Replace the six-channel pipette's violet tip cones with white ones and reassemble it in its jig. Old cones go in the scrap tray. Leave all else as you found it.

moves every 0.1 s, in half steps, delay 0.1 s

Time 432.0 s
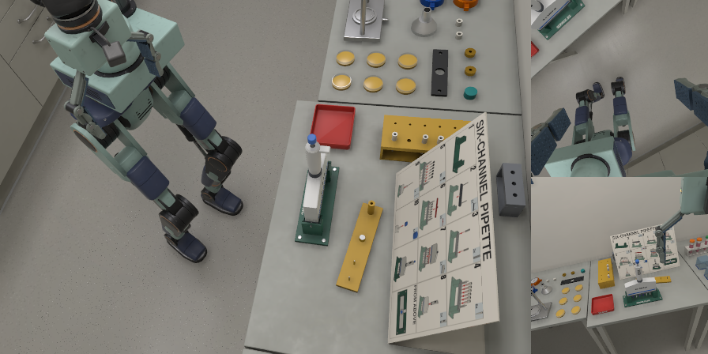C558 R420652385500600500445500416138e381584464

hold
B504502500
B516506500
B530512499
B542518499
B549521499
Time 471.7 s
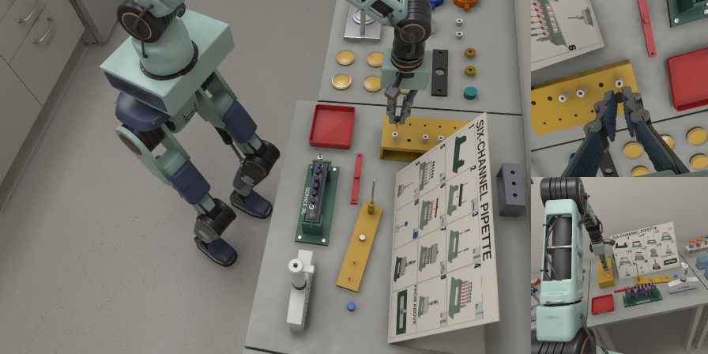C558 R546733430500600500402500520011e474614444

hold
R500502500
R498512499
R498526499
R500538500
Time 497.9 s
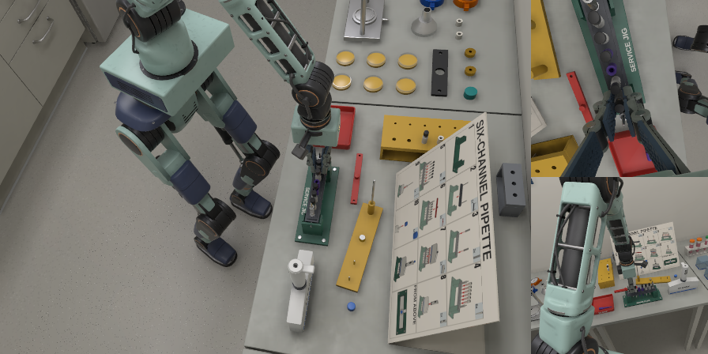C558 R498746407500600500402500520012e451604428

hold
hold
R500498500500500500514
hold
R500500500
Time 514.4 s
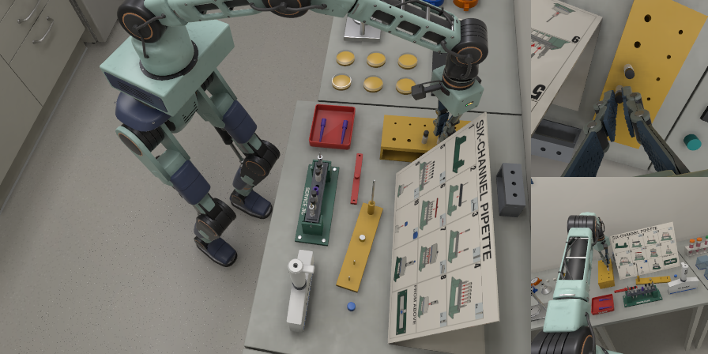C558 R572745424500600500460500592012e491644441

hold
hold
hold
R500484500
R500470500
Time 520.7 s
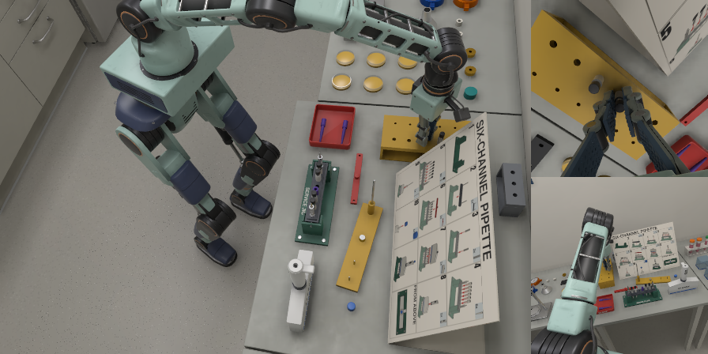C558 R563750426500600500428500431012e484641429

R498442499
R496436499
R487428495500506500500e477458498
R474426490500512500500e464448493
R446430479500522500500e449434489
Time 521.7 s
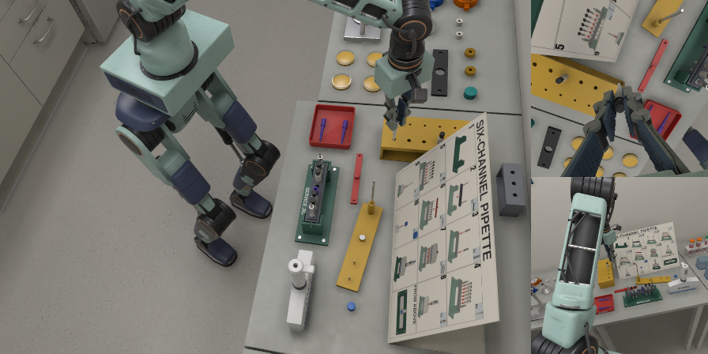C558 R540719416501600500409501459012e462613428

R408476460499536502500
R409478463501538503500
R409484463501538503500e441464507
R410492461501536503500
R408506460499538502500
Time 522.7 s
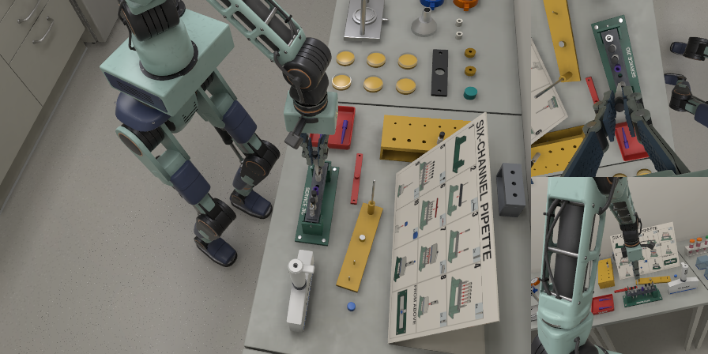C558 R496724398500600500402500519012e437596430

R500524500500500500500
hold
hold
hold
R498516499
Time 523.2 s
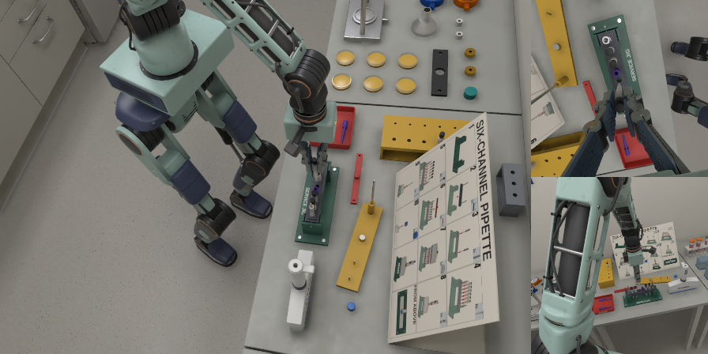C558 R496728397500600500402500520012e439598428

R499532497
R499544497
R501550498
R500554500e521526474
R501552503e520526476
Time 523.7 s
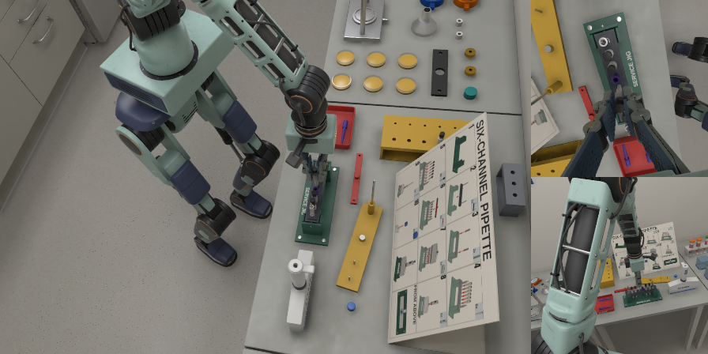C558 R496739397500600500402500520012e443602424

R501544503
R501532503
R500516500
R500506500
hold
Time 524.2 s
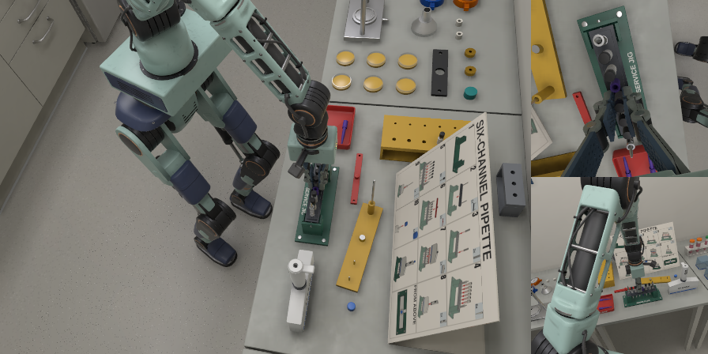C558 R496748397500600500402500520011e447608420

hold
R500498500500500500514
hold
R500500500
hold
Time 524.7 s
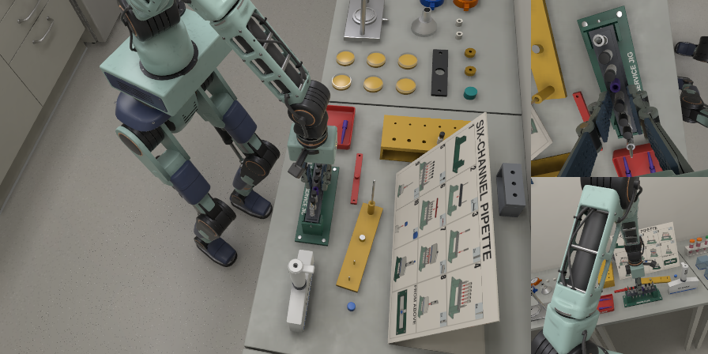C558 R496748397500600500402500520025e447608420

hold
hold
hold
R500482500
R500462500
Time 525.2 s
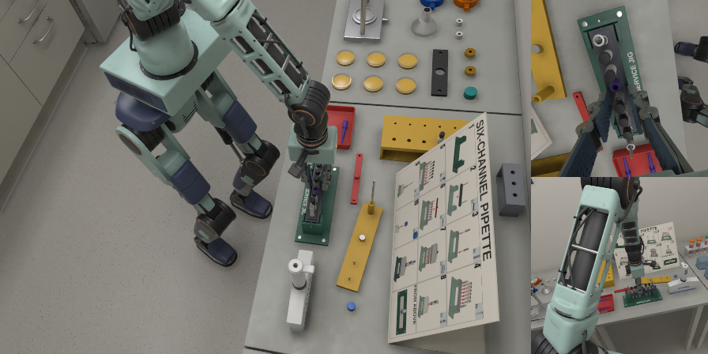C558 R496747397500600500402500520025e447608420

R499448497
R497448492
R496464481
R496486473
R495498479
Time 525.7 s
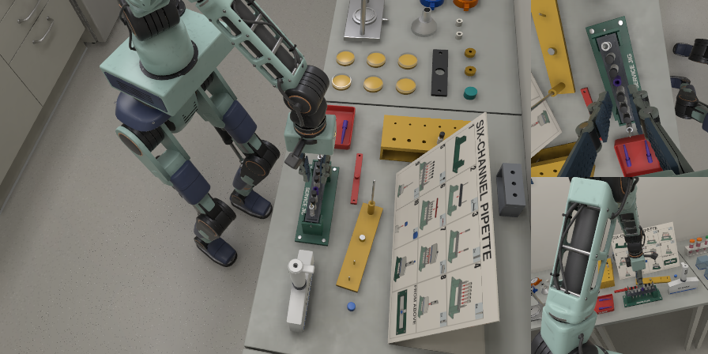C558 R495736395500600500402500520025e442602424

hold
hold
hold
R501514498
R502528501
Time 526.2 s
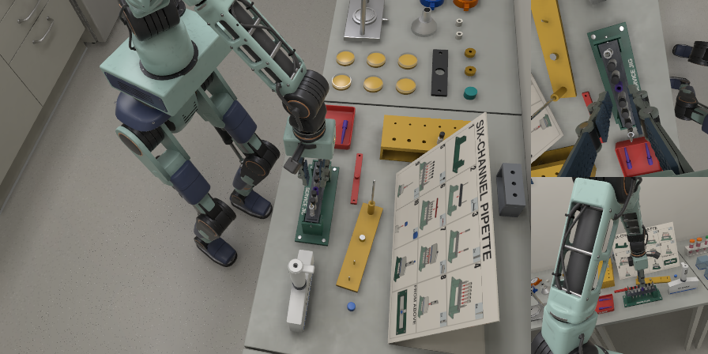C558 R495736393500600500402500520026e441603422

R502540501
R499544502
R500540500
R500530500
R500516500e502510490
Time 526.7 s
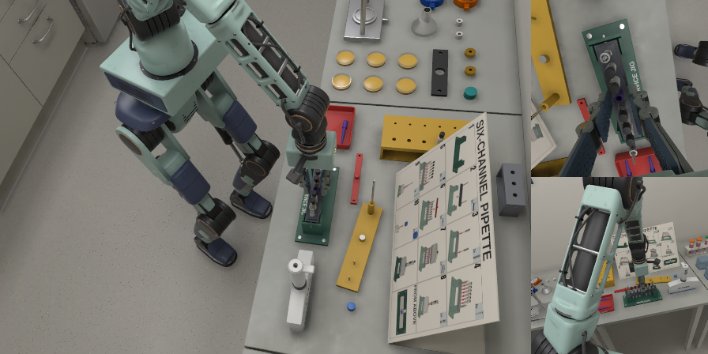C558 R495747393500600500402500520025e446608419

hold
hold
R502498501500500500484
hold
R500500500
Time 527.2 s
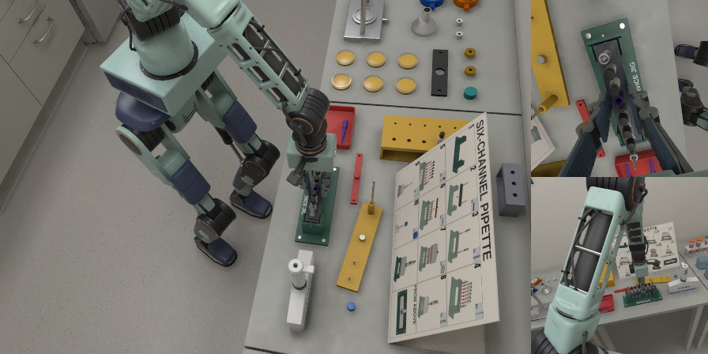C558 R495748393500600500402500520022e446609418

hold
R500500500500500500496
hold
R500500500500500500496
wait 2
R500482500
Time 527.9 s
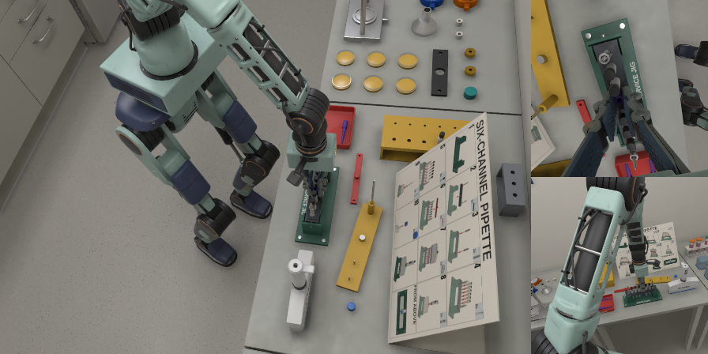C558 R495748393500600500402500520012e446609418

R500462500
R498446499
R498438499
R500428500
R501422503
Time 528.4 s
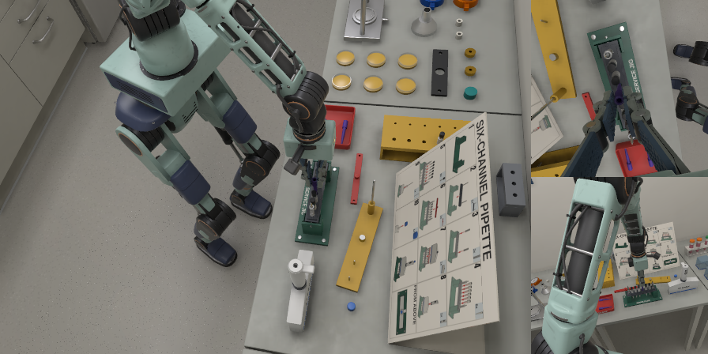C558 R495735393500600500402500520012e441603422

R503424510499500502500
R505428519495500502500
R512442547488500504500
R517462577483500504500e499470568
R522486594478500507500e511478566
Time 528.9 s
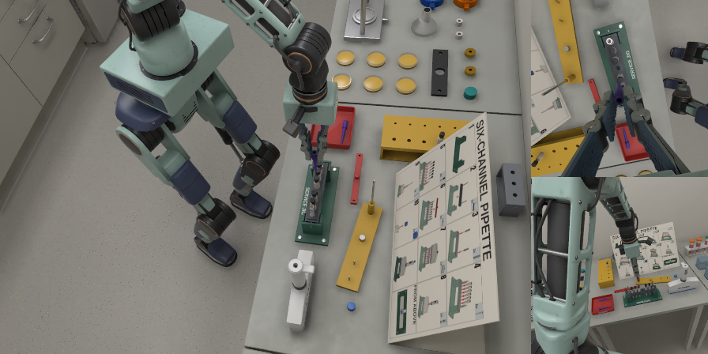C558 R497716400499600493402500520012e436594435

R522508599476500506500e525488557
R525528597477500504500
R522540592479502505500
R522550588479502505500
R521558585480500503500
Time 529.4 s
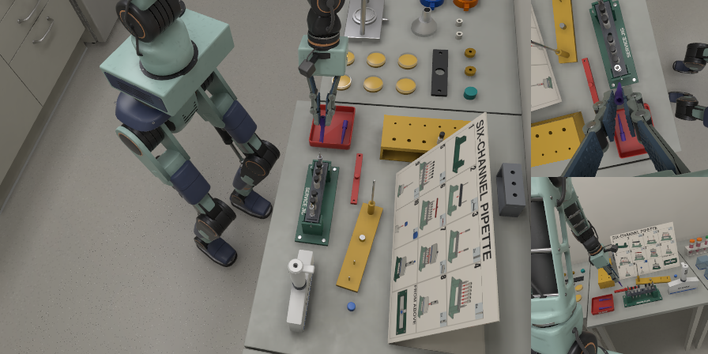C558 R503722426494596472402499520012e444591450

R518564582481500504500
R517566577481502504500
R517566573484502502500
R516560564487500501500e572552541
R512544547489500502500e552542531
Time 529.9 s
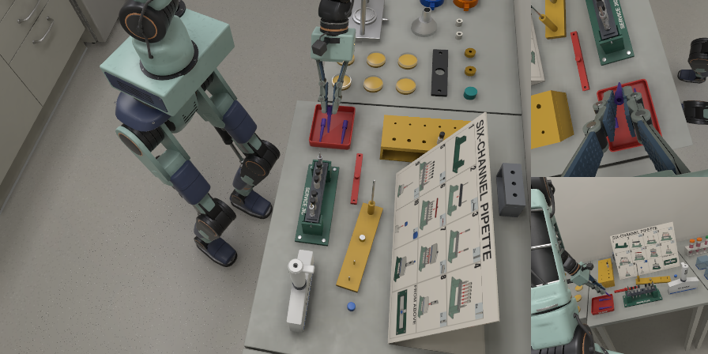C558 R508739448490589455402499521012e466602461

R507528533493500502500
R504514517
hold
R500500500
R500500500500500500500
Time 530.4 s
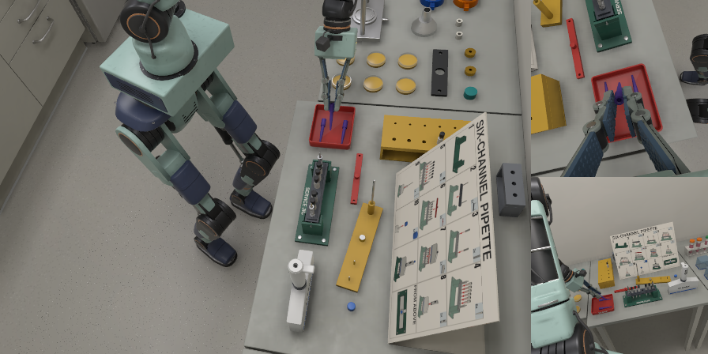C558 R509745454489587451402500521012e475609467

hold
R500510500
R499520497
R499530497
R500534500
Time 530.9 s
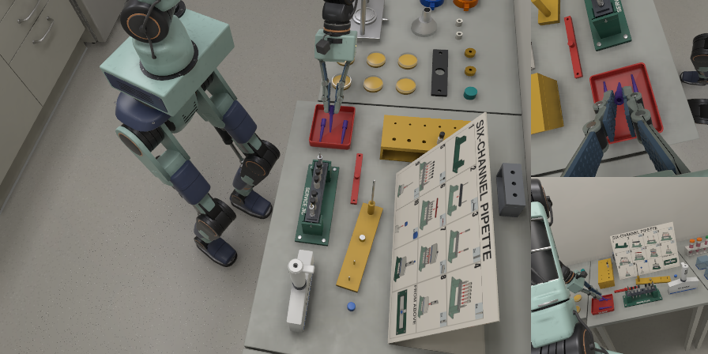C558 R509748453489587451402500521012e476611467

R500530500
R500522500
hold
hold
R500500500
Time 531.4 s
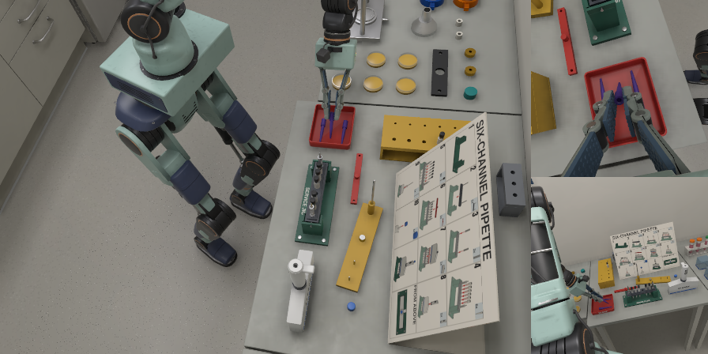C558 R509754453489587451402500521012e480615468

hold
R500500500500500500518
hold
hold
hold
hold
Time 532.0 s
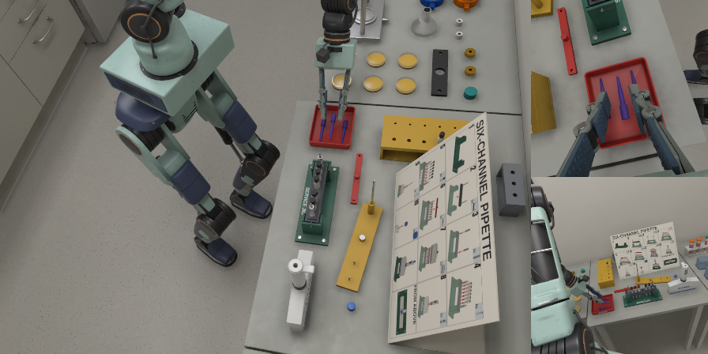C558 R509754453489587451402500521030e480615468

hold
hold
R516496493503498499496
R534490485507498498500
R555482474513498499500
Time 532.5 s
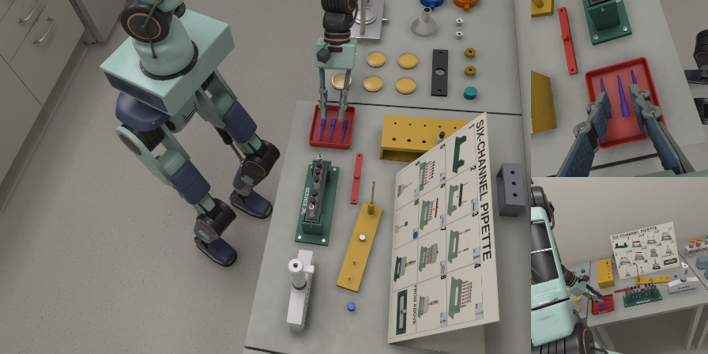C558 R510753453490587452402500520030e480615467

R571476467518498498500e491498439
R582474461520498497500e492504431
R585474458521496495500e494510433
R589472459521496495500e496516438
R589470459521496495500e500524440
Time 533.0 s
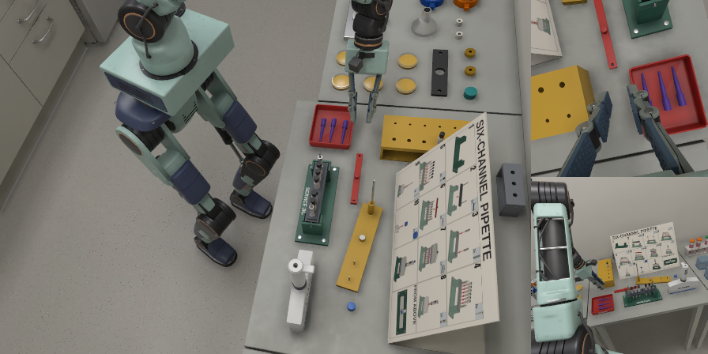C558 R529747444492594466402498518026e478616452

R589472459521496495500e503532443
R587474458519496495500e509542448
R589478459519496495500
R589482457521496495500
R583490461519496495500
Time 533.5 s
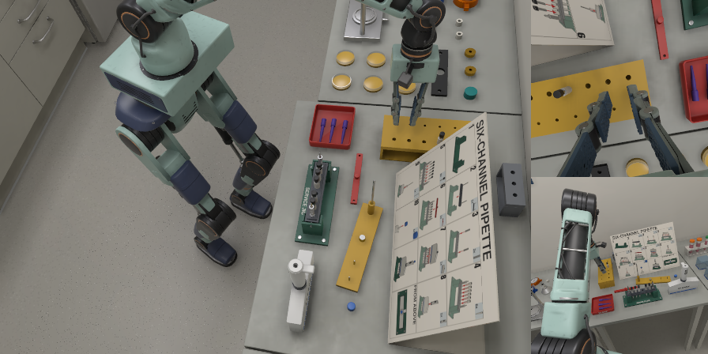C558 R554739433496599485401498514026e480626437

R576494465517496494500
R559498474513496494500
R539502481508498497500
R520500493
R505500498501500498500
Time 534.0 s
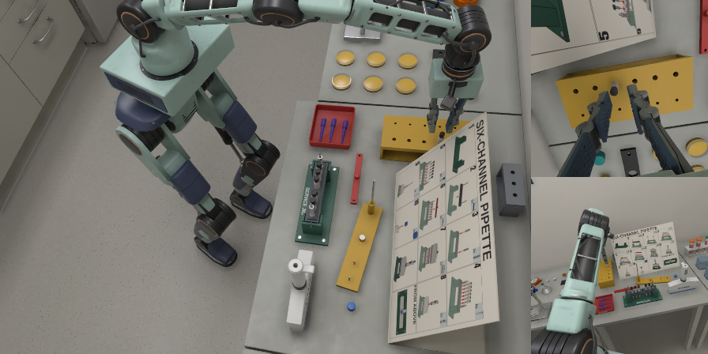C558 R571738424499600500401499511026e487644433

R501500498
hold
R500502500
R502514501
R502528501
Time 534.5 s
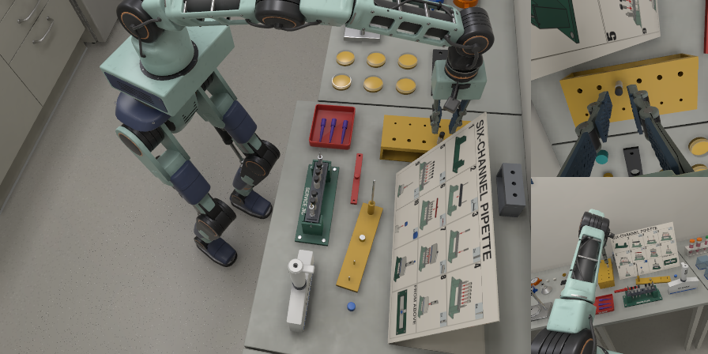C558 R572738424500600500401500511026e488645433

R502542501
R500546500
R500540500
R500530500
R501516498
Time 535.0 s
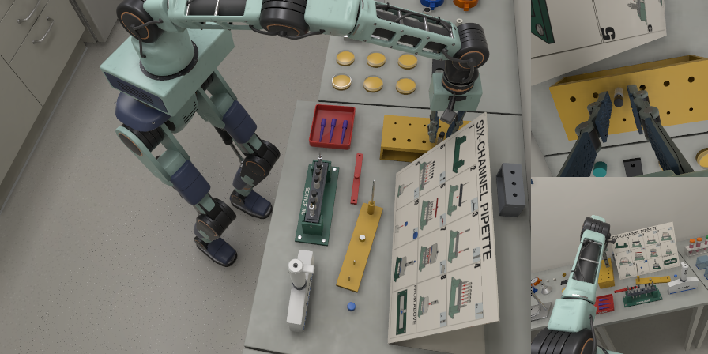C558 R572749424500600500401499511026e489650433

R500506500
hold
R500500500500500500483
R500500500
hold
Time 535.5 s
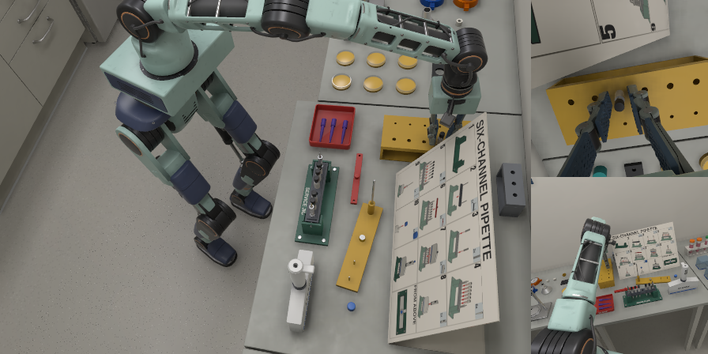C558 R572751424500600500401500511025e490651433

hold
hold
hold
R500500500500500500496
hold
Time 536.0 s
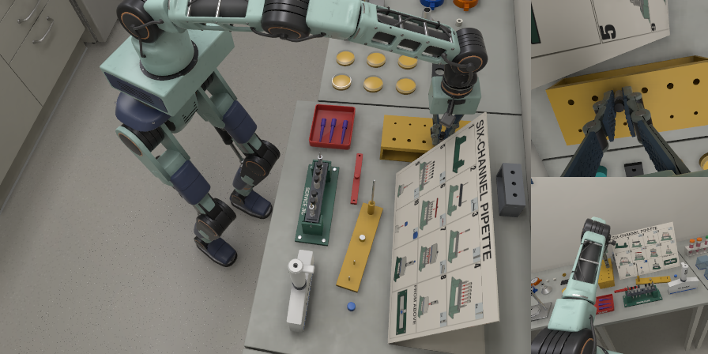C558 R572751424500600500401500511012e490651433

hold
hold
hold
R500480500e493490495
R500460500e491480495
